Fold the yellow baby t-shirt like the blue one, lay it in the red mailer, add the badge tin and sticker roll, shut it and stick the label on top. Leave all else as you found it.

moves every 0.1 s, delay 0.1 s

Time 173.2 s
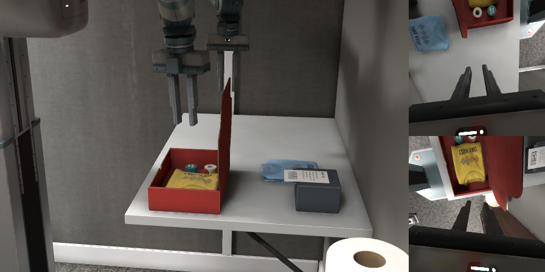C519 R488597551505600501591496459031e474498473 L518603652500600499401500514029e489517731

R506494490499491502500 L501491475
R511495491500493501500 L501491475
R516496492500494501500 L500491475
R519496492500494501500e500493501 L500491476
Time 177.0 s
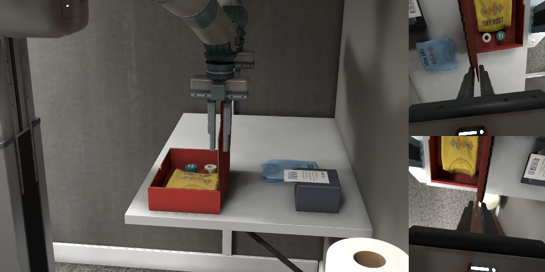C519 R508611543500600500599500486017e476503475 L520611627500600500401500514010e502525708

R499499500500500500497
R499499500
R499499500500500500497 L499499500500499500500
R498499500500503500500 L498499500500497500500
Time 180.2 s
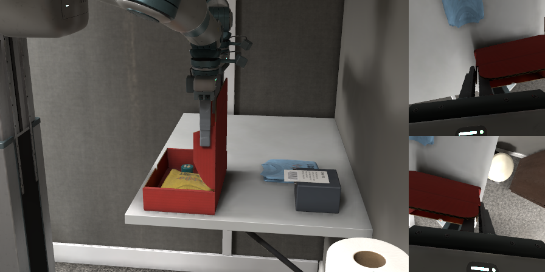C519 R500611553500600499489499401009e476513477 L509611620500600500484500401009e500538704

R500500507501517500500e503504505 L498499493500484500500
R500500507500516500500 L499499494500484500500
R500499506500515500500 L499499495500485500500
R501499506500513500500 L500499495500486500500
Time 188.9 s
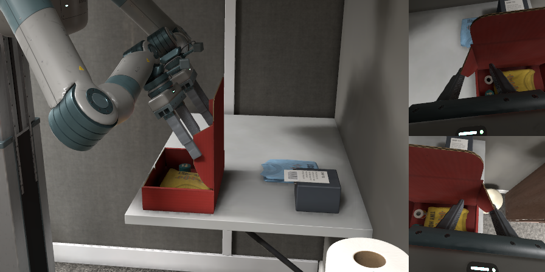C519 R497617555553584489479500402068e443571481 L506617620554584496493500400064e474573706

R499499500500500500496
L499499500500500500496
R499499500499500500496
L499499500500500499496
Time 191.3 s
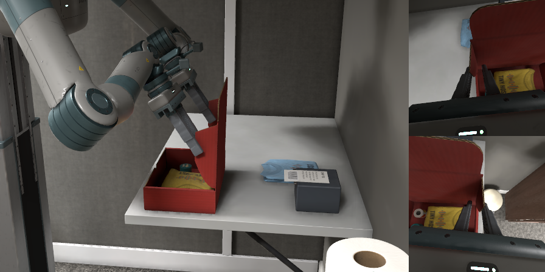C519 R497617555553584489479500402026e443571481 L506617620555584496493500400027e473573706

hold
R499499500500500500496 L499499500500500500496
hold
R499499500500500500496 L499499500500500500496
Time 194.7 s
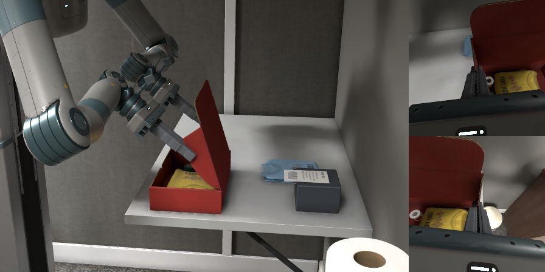C519 R492621555579559485480503402002e428580482 L501621621580559492492498400002e460581710

R495507501498500488500 L495507501498500488500
R495507501498500488500 L496508500498500488500
R495508501498500488500 L495508500498500488500e489508497
R496508500498501488500 L496508500498500488500e491507496
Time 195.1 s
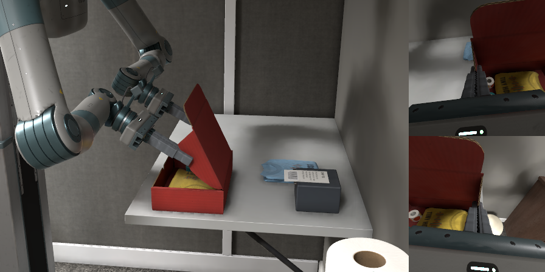C519 R491624556587546484480503402002e424583483 L500624621588546491491497400002e455584710

R497508500498500488500 L496508501498500488500e491507496
R497508500498500488500 L497508501498500488500e491507495
R497508500498500488500 L498508501498500488500
R497508500498501489500 L498508501498500489500
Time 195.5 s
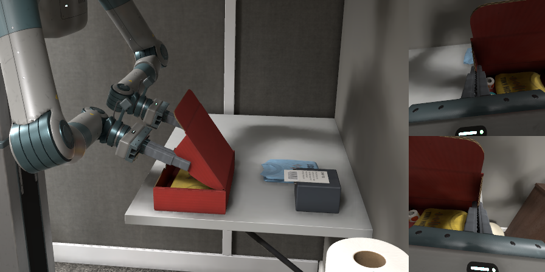C519 R490627556593533483481504402002e421586485 L499627621594533490491496400002e452586708

R498507500499501490500 L498508501498500490500
R499507500499501490500 L498507501498499490500
R498507500499500491500 L498507500499499491500
R498506500499500492500 L499506500499500492500
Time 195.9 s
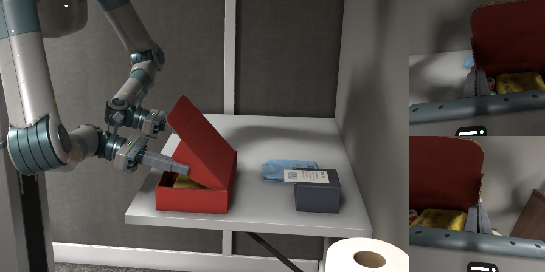C519 R490630556596522483481505402002e419588488 L499630621597522490490495401002e449588707

R498505500499500493500e501505509 L499505500499500492500
R499505501499500493500 L499505500499500493500
R499504501499500494500 L499504500499500494500
L500503500499500496500
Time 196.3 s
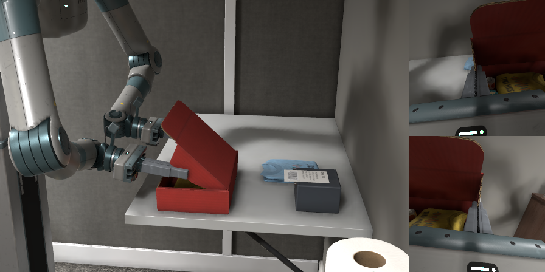C519 R489632556598512482482505402002e418589491 L499632621599512489490495401002e447590704

R499501500500500498500
hold
hold
hold
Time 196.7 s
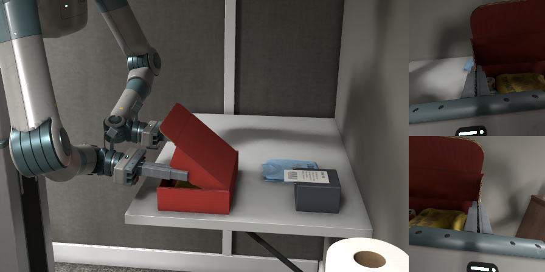C519 R489633556598509482482505402002e418590492 L499633621599509489490495401002e447591703

L499499501500500499540
L499499501500500499540
L499499500500500500525
L499499500
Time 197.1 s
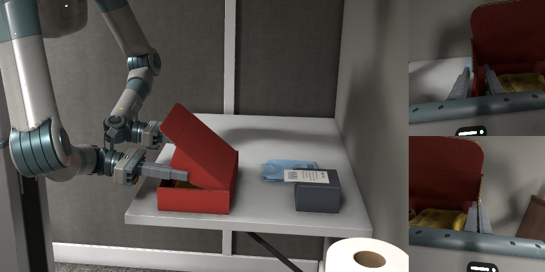C519 R489633556598510482482505402002e418590492 L499633621599509489490495401042e447591703

hold
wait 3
R500499500
R501499500 B498500500
R504499500 B496500500
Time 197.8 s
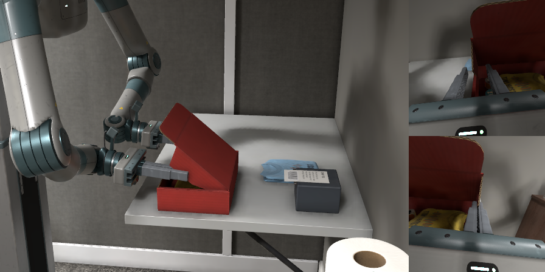C519 R489633556598510482482505402002e418590491 L499633621599509489490495401048e447591704

R505498500 B494500500
R507498499 B493500500
R509499499 B491500500
R511499498 B490500500
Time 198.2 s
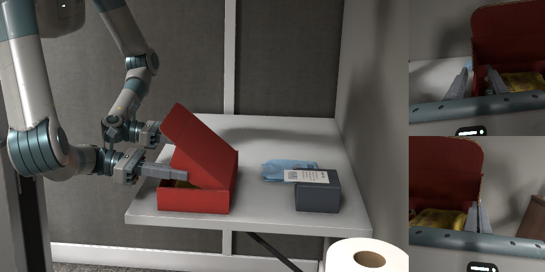C519 R489633556598509482482505402002e417590492 L496633621599509489490495401048e444591704

R513499498 B488500500
R514499498 B487500500
R515499498e511497502 B486500500
R516499498 B485500500
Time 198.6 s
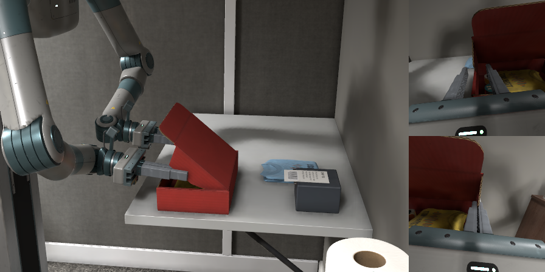C519 R489633556598509482482505402002e414589492 L492633622599509489490495401048e439591705

R518499498 B484500500
R518499498 B484500500
R518499498 B484500500
R518499497 B484500500
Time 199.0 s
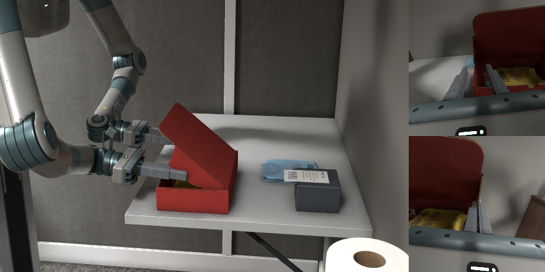C519 R489633556598509482482505402002e411588493 L485633623599509489490495401048e433591705

R518499497 B484500500
R518499497e512497502 B485500500
R517499498 B485500500
R517499498 B486500499
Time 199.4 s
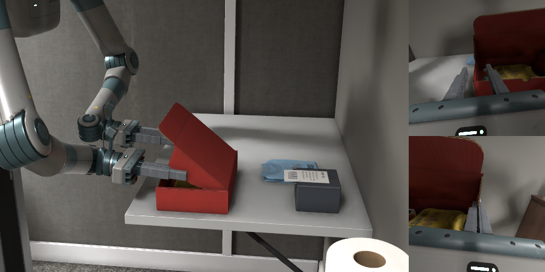C519 R488633556598509482482505402002e407587495 L478633624599509489490495401048e426591706

R515499498 B487500499
R513499498 B489500500
R512499498500501499500 B490500501
R510499498 B491500500
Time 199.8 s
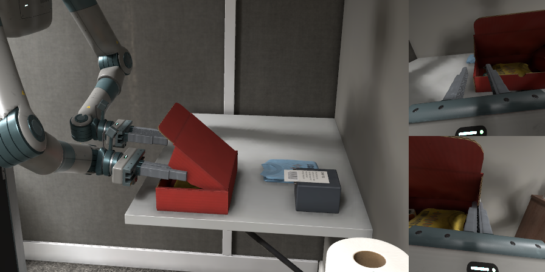C519 R488633556598509482482505402002e404586496 L472633624599509489490495401048e421591707

R509499499 B493500500
R506499499 B495500500
R504499500 B497500500
R502499500
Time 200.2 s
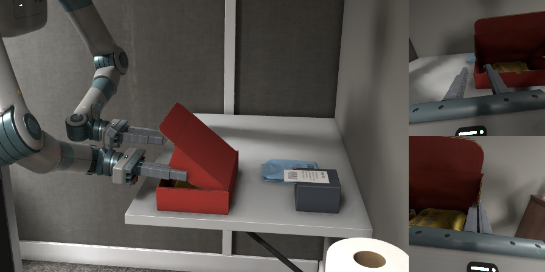C519 R489633556598509482481505402002e402586497 L469633625599509489490495401048e417591708

hold
hold
hold
hold
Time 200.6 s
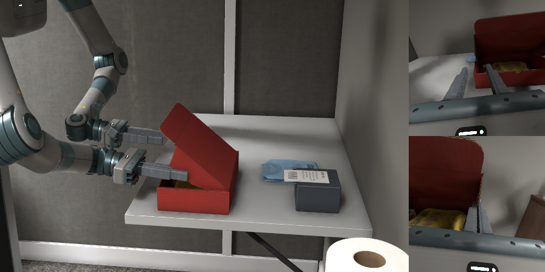C519 R489633556598510482481505402002e402586497 L469633625599509489490495401048e417591708

R499499500500500500500 L499497497503501502500
L499494495506502503500
L499491492508503505500
L499491492509503505500
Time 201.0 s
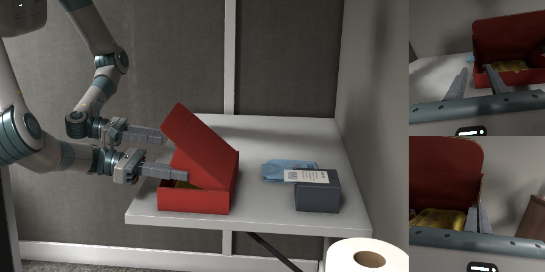C519 R489633556598510482481505402002e402586497 L469632624599512488488499401048e418591708

L499490490510503506500
L499490490511503506500
L498489489512504507500
L498489489512504507500
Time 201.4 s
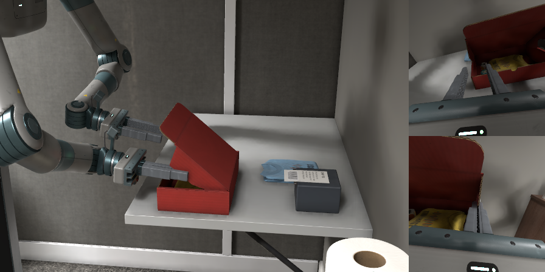C519 R489633556598510482481505402002e402586497 L469628620597521487484510402048e420589708

L498488488513504508500e516495495
L498488488513504508500e517495492
L497488488514505508500e518495490
L498488488515505509500
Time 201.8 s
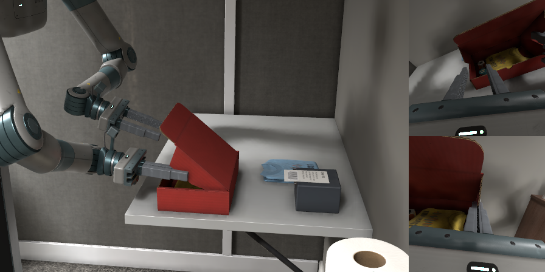C519 R489633556598510482481505402002e402586497 L468625616594533486478524406048e425588707

L497488488516505509500
L497487488516505509500
L497488488516507508500
L498487488516509507500
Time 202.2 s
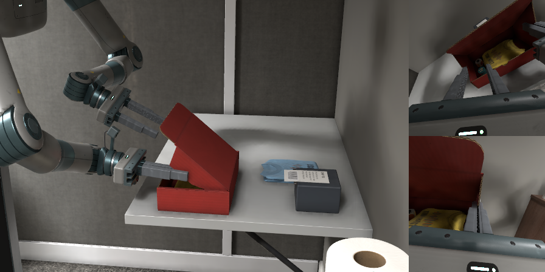C519 R489633556598510482481505402002e402586497 L467620611588547488467541415048e432586701

L498487487515511505500
L497487486514513503500e523488489
L497488487513514502500
L497488487513515502500
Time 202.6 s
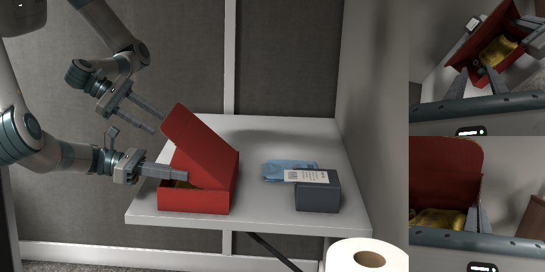C519 R489633556598510482481505402002e402586497 L467616607584553485455551427048e437584698

L497488487514515502500
L497487487514515502500
L497487487514515502500
L497487487513515503500e525482488
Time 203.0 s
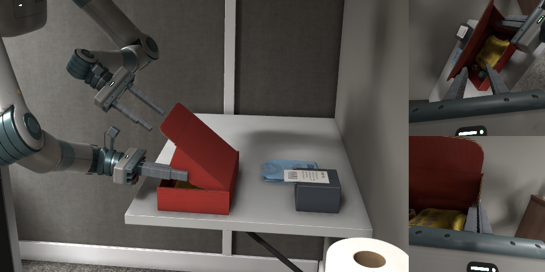C519 R489633556598510482481505402002e402586497 L466612603579558479441561447048e445579695

L498487486512514506500
L499485485511512510500
L502482483510510514500
L505480482509508517500
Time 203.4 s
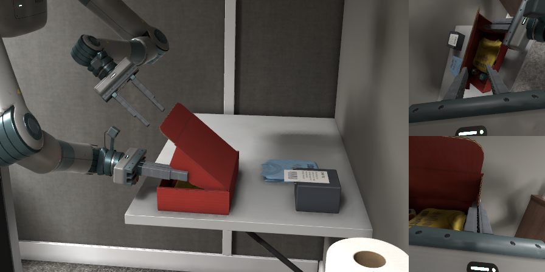C519 R489633556598510482481505402002e402586497 L466608597570567476429562467048e454573690

L509478481508507518500
L511478482508506519500
L513480484507506519500
L514483486507506518500
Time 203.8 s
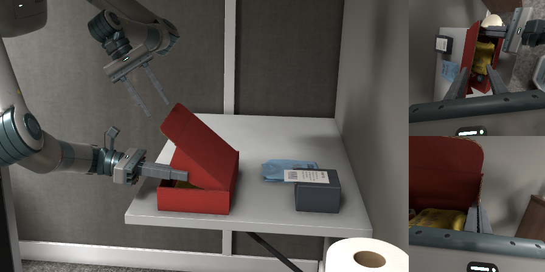C519 R489633556598510482481505402002e402586497 L470600591551583479415548479048e463564683

L513488490507507517500
L512491492507507515500
L512495496507507511500
L512498499507507507500e512481494
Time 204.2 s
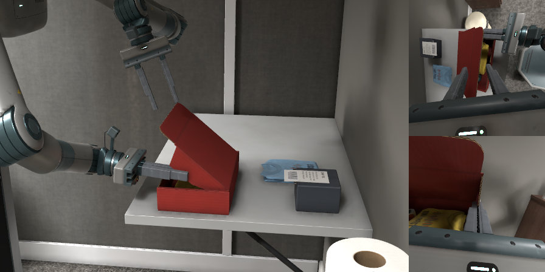C519 R489633556598510482481505402002e402586497 L475596587532593484405531490048e470556679

L512500501507507504500
L512501502507507503500
L511501502506507503500
L511502503506506502500
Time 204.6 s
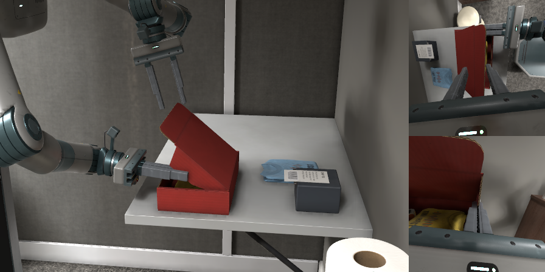C519 R489633556598510482481505402002e402586497 L479597587525596490403525501048e474550676

L510503503505506502500
L509504504505506502500
L508505505505505502500
L508505505504504501500
